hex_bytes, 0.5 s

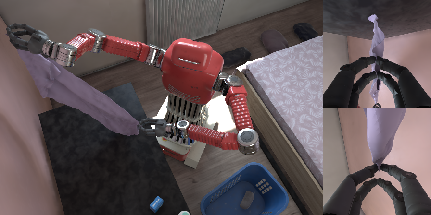R -575 876 798, -92 -14 37, -38 7 -92, 0, tips 19 -1 147, 18 13 147, -18 5 149, -18 -5 149. L -89 1431 640, -94 27 18, -21 -10 -97, 0, tips 19 0 146, 18 -9 147, -18 -5 147, -18 5 147. Camera 2355, 1 88 47, 100 -2 0

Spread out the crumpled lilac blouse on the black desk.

800800800800800800FFF800800800800800800800800800800800800800800800800800800FEC800800800800800800800800800800800800
